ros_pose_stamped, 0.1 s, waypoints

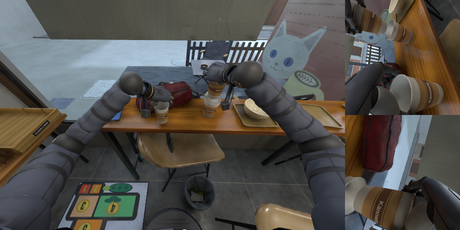R 627 -209 1229, 69 -49 -53, 57 82 0, 78, tips 15 1 125, 21 93 126, 4 95 125, -13 92 121, -28 99 105. L 563 59 1122, 40 15 -90, -35 94 0, 70, tips 15 -5 125, 21 -89 125, 4 -91 125, -12 -88 122, -27 -85 110. Base. Head 0 45. Camera 132 3 1493, 71 0 -71, 0 -100 0
right_pose: {position: {x: 0.6265, y: -0.2095, z: 1.2289}, orientation: {x: 0.263, y: 0.834, z: -0.148, w: 0.462}}
right_gripper: {position: 0.0785}
right_thumb: {thumb_x: 0.0147, thumb_y: 0.0007, thumb_z: 0.1248}
right_index: {index_x: 0.0210, index_y: 0.0930, index_z: 0.1258}
right_middle: {middle_x: 0.0040, middle_y: 0.0953, middle_z: 0.1253}
right_ring: {ring_x: -0.0132, ring_y: 0.0923, ring_z: 0.1214}
right_little: {little_x: -0.0282, little_y: 0.0991, little_z: 0.1051}
left_pose: {position: {x: 0.5628, y: 0.0590, z: 1.1219}, orientation: {x: -0.175, y: 0.960, z: 0.040, w: 0.216}}
left_gripper: {position: 0.0699}
left_thumb: {thumb_x: 0.0149, thumb_y: -0.0054, thumb_z: 0.1246}
left_index: {index_x: 0.0210, index_y: -0.0894, index_z: 0.1253}
left_middle: {middle_x: 0.0043, middle_y: -0.0911, middle_z: 0.1255}
left_ring: {ring_x: -0.0124, ring_y: -0.0877, ring_z: 0.1216}
left_little: {little_x: -0.0268, little_y: -0.0848, little_z: 0.1104}
base: {forward: 0.0000, left: 0.0000, turn_left: 0.000}
head: {pan: 0.001, tilt: 0.785}

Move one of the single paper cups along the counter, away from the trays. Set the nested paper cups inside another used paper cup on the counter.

right_pose: {position: {x: 0.6258, y: -0.2125, z: 1.2286}, orientation: {x: 0.270, y: 0.832, z: -0.149, w: 0.461}}
right_gripper: {position: 0.0631}
right_thumb: {thumb_x: 0.0147, thumb_y: 0.0107, thumb_z: 0.1248}
right_index: {index_x: 0.0203, index_y: 0.0875, index_z: 0.1264}
right_middle: {middle_x: 0.0039, middle_y: 0.0926, middle_z: 0.1252}
right_ring: {ring_x: -0.0125, ring_y: 0.0894, ring_z: 0.1215}
right_little: {little_x: -0.0282, little_y: 0.1001, little_z: 0.1043}
left_pose: {position: {x: 0.5624, y: 0.0571, z: 1.1223}, orientation: {x: -0.175, y: 0.960, z: 0.041, w: 0.216}}
left_gripper: {position: 0.0555}
left_thumb: {thumb_x: 0.0150, thumb_y: -0.0152, thumb_z: 0.1247}
left_index: {index_x: 0.0208, index_y: -0.0816, index_z: 0.1254}
left_middle: {middle_x: 0.0043, middle_y: -0.0903, middle_z: 0.1254}
left_ring: {ring_x: -0.0121, ring_y: -0.0864, ring_z: 0.1217}
left_little: {little_x: -0.0277, little_y: -0.0883, little_z: 0.1090}
base: {forward: 0.0000, left: 0.0000, turn_left: 0.001}
